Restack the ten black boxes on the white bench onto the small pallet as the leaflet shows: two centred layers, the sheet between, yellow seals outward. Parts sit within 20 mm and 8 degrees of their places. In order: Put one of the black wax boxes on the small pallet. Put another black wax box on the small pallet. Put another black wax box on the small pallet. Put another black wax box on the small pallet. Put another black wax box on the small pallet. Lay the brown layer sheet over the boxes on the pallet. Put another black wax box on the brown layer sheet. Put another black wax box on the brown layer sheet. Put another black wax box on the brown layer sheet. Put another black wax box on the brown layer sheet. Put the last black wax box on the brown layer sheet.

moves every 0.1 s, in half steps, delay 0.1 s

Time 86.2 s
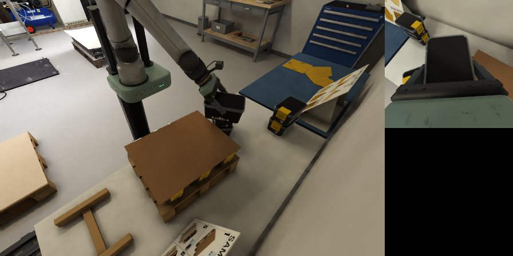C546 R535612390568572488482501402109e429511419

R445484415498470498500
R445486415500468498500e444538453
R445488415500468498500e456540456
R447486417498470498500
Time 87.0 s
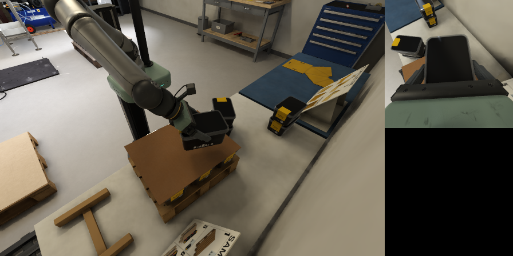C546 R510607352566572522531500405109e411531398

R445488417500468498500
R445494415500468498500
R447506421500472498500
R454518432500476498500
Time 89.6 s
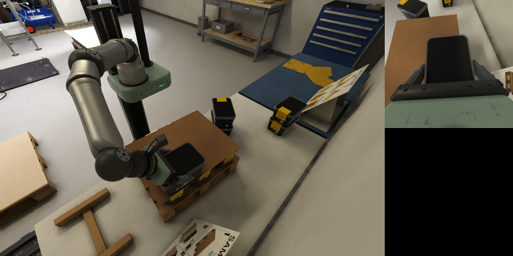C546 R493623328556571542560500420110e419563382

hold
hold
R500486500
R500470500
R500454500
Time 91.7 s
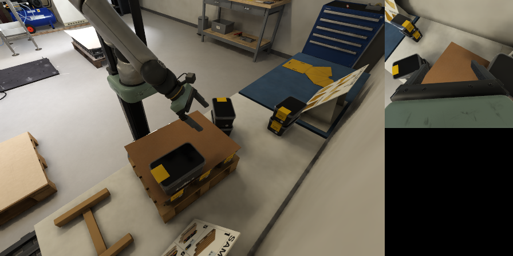C546 R515608371568572486470510405110e414512418

R527514561504536498500
R529514561502536498500
R529516559502536500500
R529516561504536498500
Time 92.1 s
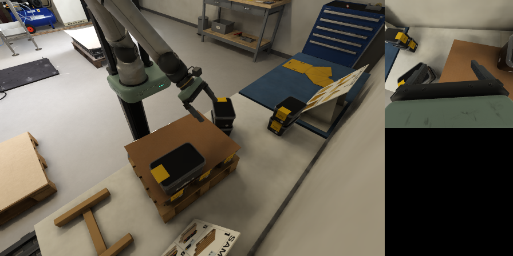C546 R522611384562572469445513418110e424506427

R525514558504538498500
R525514558502538498500
R527514563502536498500e554500521
R525516558504536498500
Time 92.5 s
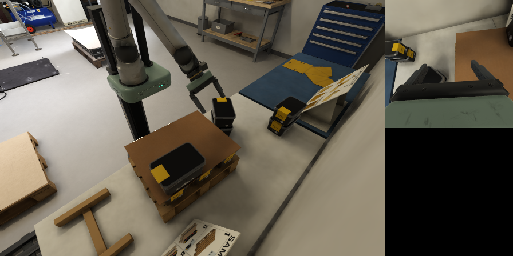C546 R528614398552572454424516437110e437505434

R525516560504536498500
R527514563502536498500
R525514560502538496500
R525518560502538496500
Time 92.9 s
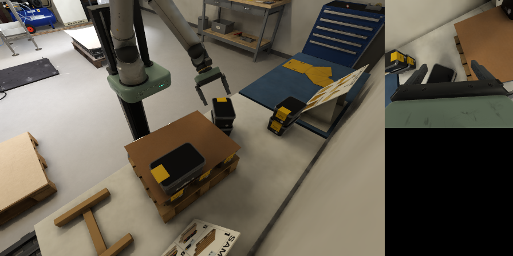C546 R533617411539572443409519462110e450508435

R527522563500536496500e573538494
R525528562500536498500e579544497
R523534558502534498500e582546503
R518540546500526498500e570544504
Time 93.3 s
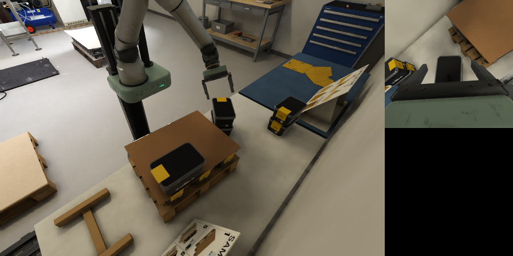C546 R538624425523572435403521489110e467517435

R511542529500516498500e554540501
R505530514500508498500
R502516504
hold
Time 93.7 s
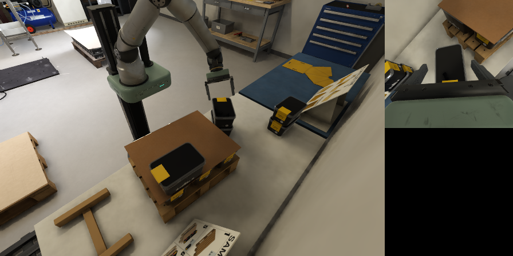C546 R540630429519572433403523497110e476523435

hold
R500500500
hold
R500504498
R503516488
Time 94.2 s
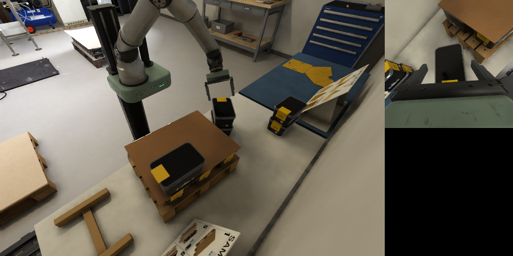C546 R540631429519572433403523497110e476523435

R508532481
R510542481
R513544485
R515534493500500502500
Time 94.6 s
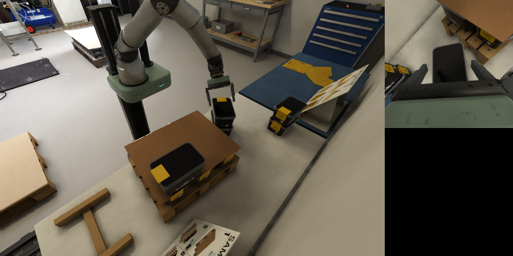C546 R542639425519572433403523497110e480529432

R514524499499500508500
R512520503501500514500
R510522501500500520500
R506528499500500524500
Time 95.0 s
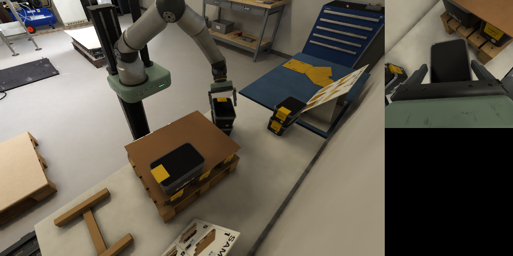C546 R544644425510573433401511497110e486535432

R502528500500500524500
R500516500499500514500
R500504500
R500500500
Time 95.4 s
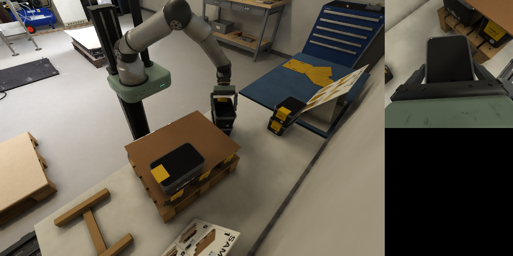C546 R545648425502574432400500497110e489540433

hold
hold
R500500500500500500480
hold
hold
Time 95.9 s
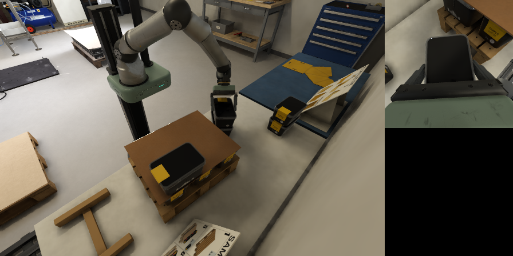C546 R545648425502574432400500497109e489540433

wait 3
R500488500
R500476500e488488495
R500468500500500500500
R500466500
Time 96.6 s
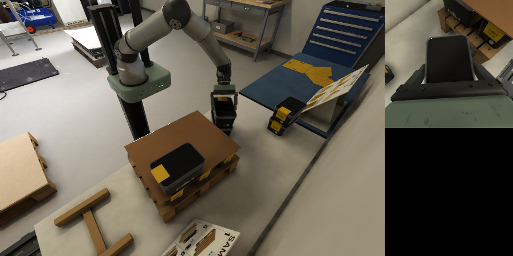C546 R545645425502574433400500497109e487538432

R500476502
hold
hold
hold
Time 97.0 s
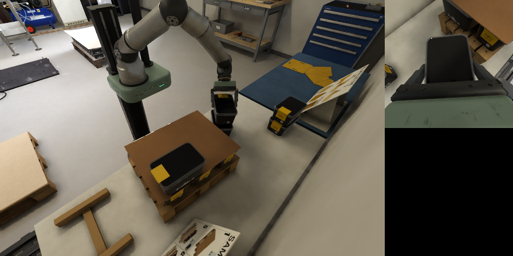C546 R545642425502574433400500497109e486536432

B500501500
B500506500
B500516500
B500527500
B500538500
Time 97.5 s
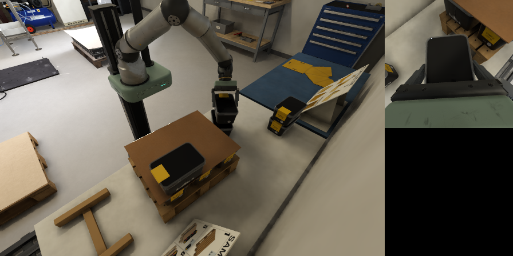C546 R548642428502574433400500497109e491536436

B499547500
B499554500
B500559501
B499562501
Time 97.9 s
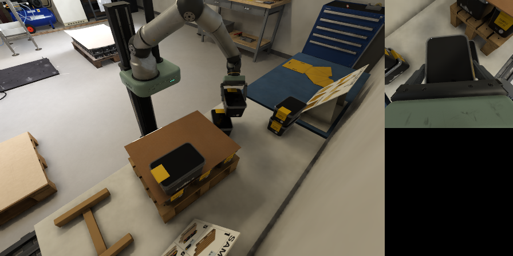C546 R564642443502574433400500497109e508536453

B499564500
B500564500
B499561500
B499556500
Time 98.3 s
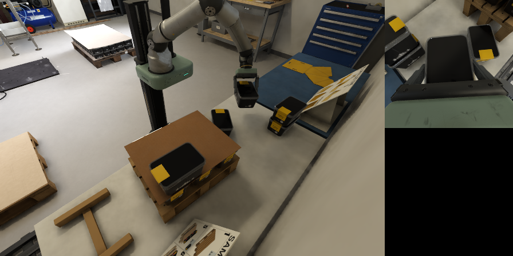C546 R585642463502574433400500497109e529536472

B500550500
B500543500
B499533500
B499523500
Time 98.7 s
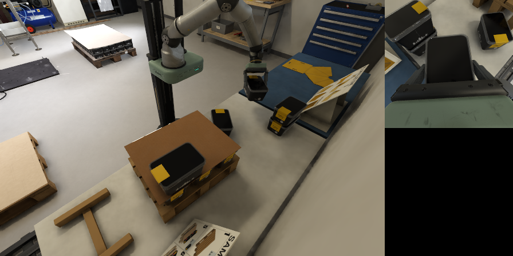C546 R601642478502574433400500497109e543536486

B500512500
hold
hold
hold
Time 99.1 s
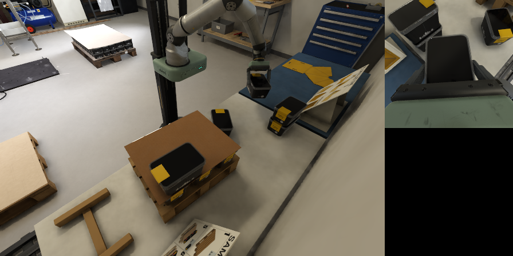C546 R604642481502574433400500497109e545536488

hold
hold
hold
R493492489500502500500
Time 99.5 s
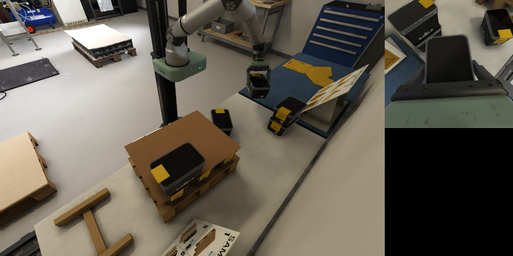C546 R604642481502574433400500497109e545536488

R482488472500506500500
R466480449500512500500
R456474432498514500500
R449468419498516500500
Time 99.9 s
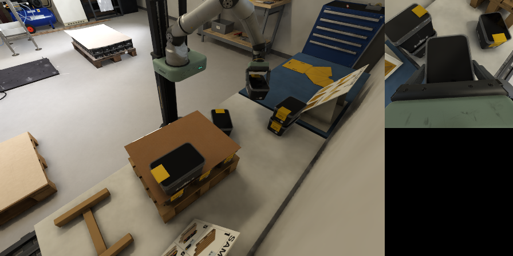C546 R597639470497574433400500505109e539532484

R447468415500518500500
R448468413500520500500e449478469
R446468413498518500500
R445468415498518500500
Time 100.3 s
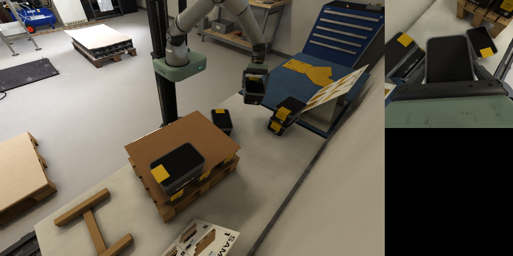C546 R585632451488574434402500519109e528527478

R447468415498518500500
R447468415500518500500
R447468415500518500500
R447468415498520500500
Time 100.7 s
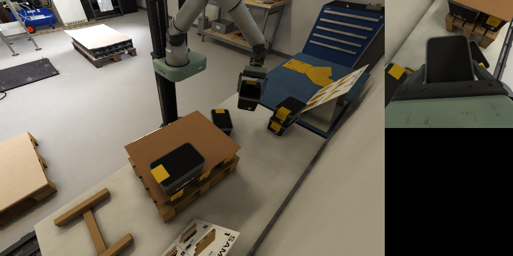C546 R573626431478574437405500532109e518523474

R447468415498518502500
R447468415498518502500e464500477
R447468415498518500500e464502475
R447468415500518500500e470502481
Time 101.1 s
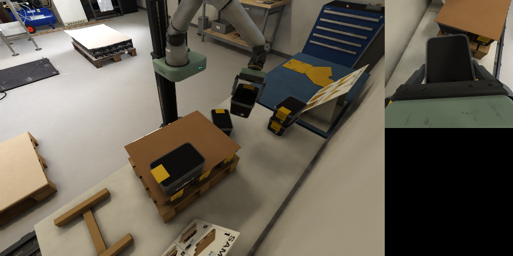C546 R561620412469574440411500546109e510522469

R447468415500518500500
R447470415498518500500
R447474415498518500500
R447474415498518500500
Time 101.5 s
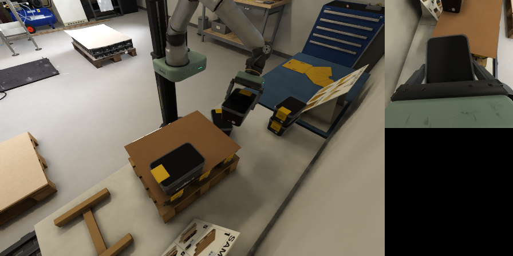C546 R549614392461574445419500558109e505525464

R447476415498518500500
R446474413498518500500
R447476415500518500500
R447476415500518502500
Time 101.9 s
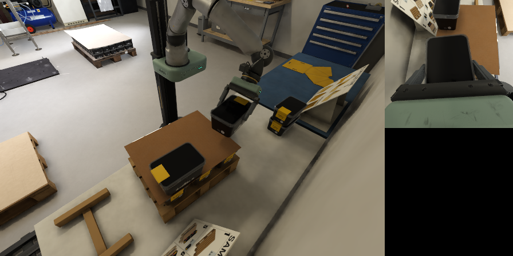C546 R537609373454574452428500569109e502531457

R447480415498518502500
R451494417498518500500
R454508428498516500500
R470518453498510500500
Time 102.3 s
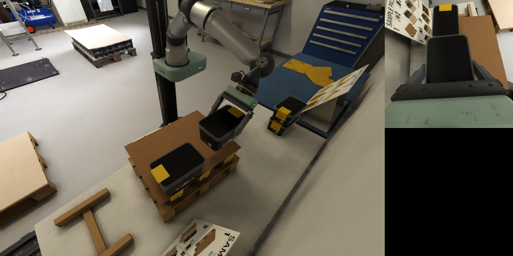C546 R526609355447574459438500579109e503544449

R488520479
R499510494
hold
hold
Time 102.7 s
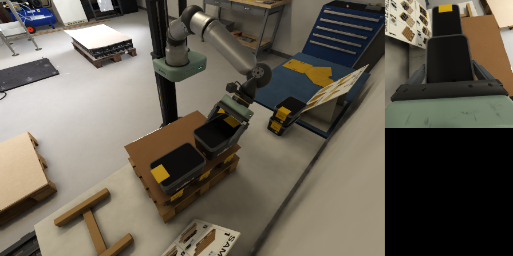C546 R524612352447574459439500580109e504548447

R502496502
R502500502
R500512502
R500526500500500502500
R500536500
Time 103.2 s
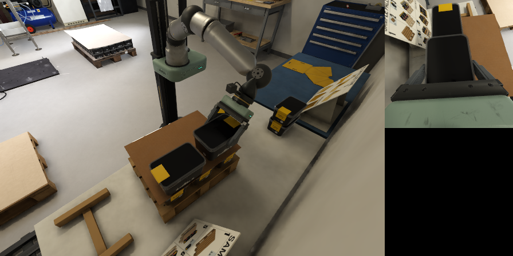C546 R524614352447574459439501580109e504550446

R502538502
R500528502
R502516500
R502506502
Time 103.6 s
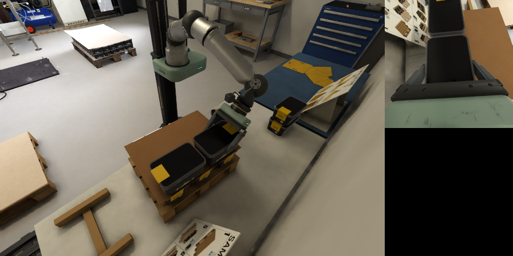C546 R524622352446574459439500580109e504553445

hold
hold
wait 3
R498496500
hold
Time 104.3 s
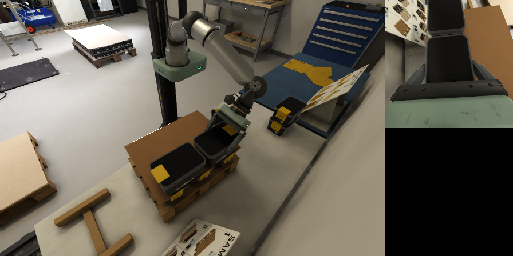C546 R524623352446574459439500579109e504553445

hold
hold
R500500500500500500510
hold
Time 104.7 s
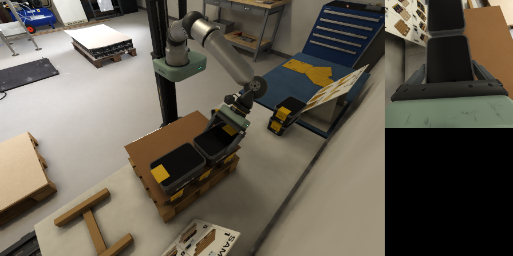C546 R524623351446574459439500579110e504553445

R500502502
hold
hold
R500486500
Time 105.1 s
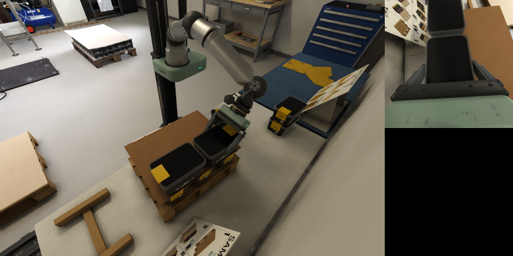C546 R524623352446574459439500579110e504552445

R500472500
R500454500
R500444504
R504440526498492498500
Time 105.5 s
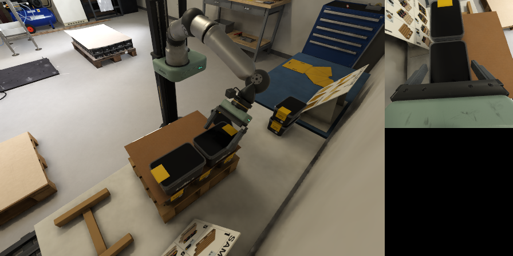C546 R524613352446574459439500579110e504548447

R509448551498482496500
R515466576496472496500
R518492590494466495500
R519510598495466493500
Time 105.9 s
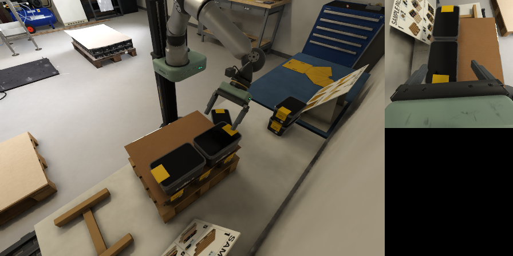C546 R527606367458573446425505566110e495527459

R519524598497466492500
R518542592499466494500
R518554590499468494500
R518560586499470494500e490478527
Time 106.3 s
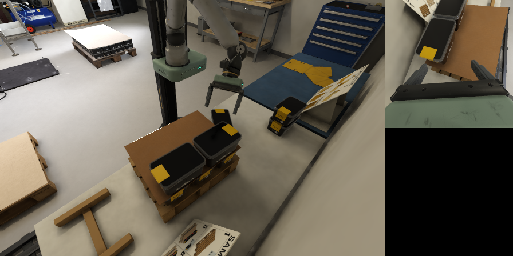C546 R532616391480573435409512541110e490515471

R516560586499472492500e492486517
R516560586499470492500e497490512
R518560586501470494500e500496502
R519562584501470494500e499508490
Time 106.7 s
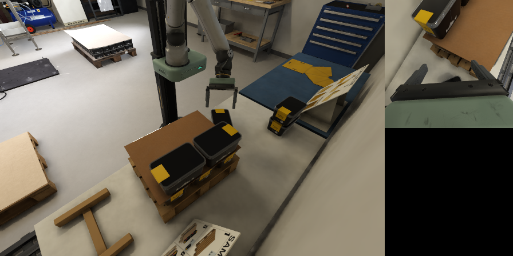C546 R535628408497573432404516522110e490512474

R519564584501470492500e496520476
R517568580501472492500e496534457
R514570570501476494500e499548444
R510564547500484496500
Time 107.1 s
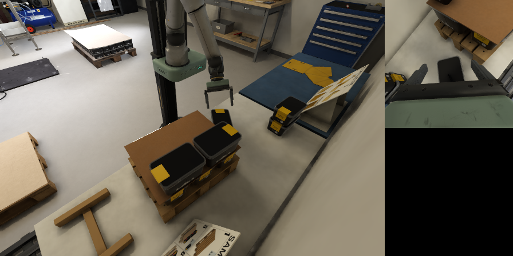C546 R539643425515573433402521501110e489520465

R506552527500490498500
R503532512
R500516504
hold
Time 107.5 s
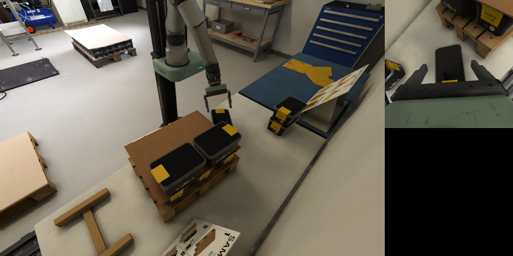C546 R540651429519573434403522497110e491527458

R500502500
hold
hold
R503518488
R508536479
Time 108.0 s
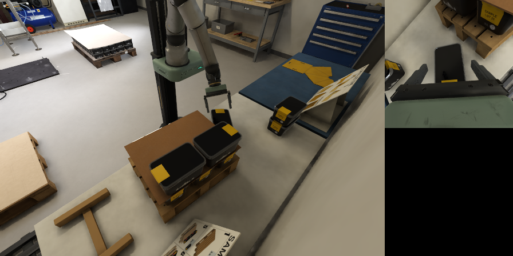C546 R540654428519573434403522497110e491529457

R512546479
R513544487
R515534493500500502500e514538477
R514522497499500506500
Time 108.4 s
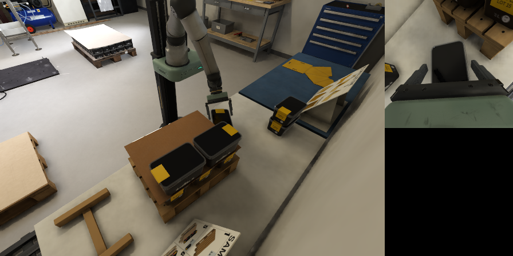C546 R543662425518573434402522497110e494538450

R512520501499500514500
R508524503498500522500
R506526501500498526500
R502524500500500524500
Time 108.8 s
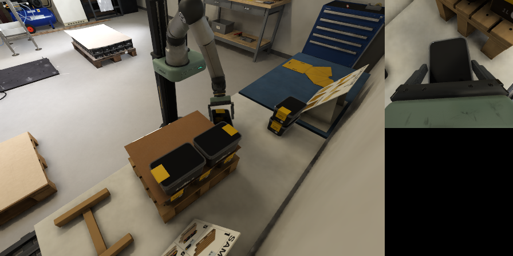C546 R545667425507574433400507496110e504541451

R500516500499500514500
R500506500500500504500
hold
hold
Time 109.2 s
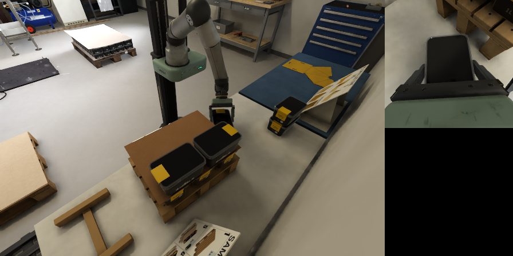C546 R545669425502574433400500496110e508543451

R500500500500500500480
hold
hold
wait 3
R500484498
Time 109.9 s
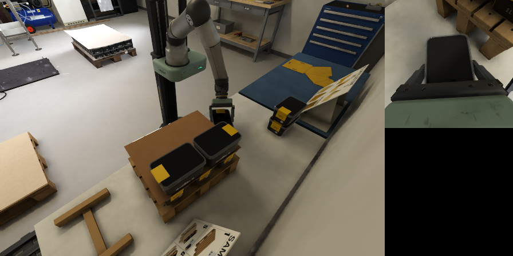C546 R545669425502574433400500496109e508543451

R500466498
R497434494500498500500e471440530
R491408491500494500500
R487394487498494500500
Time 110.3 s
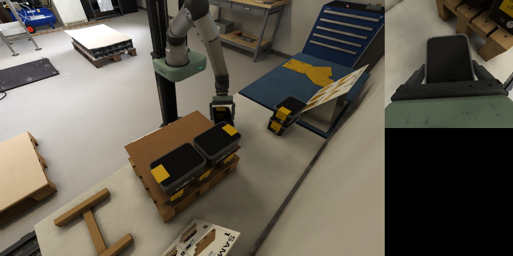C546 R544659424503575434400500495109e503531458

R487392487498494500500
R487392485498492500500e453416578
R484392482498492500500e454426584
R484392482498494500500
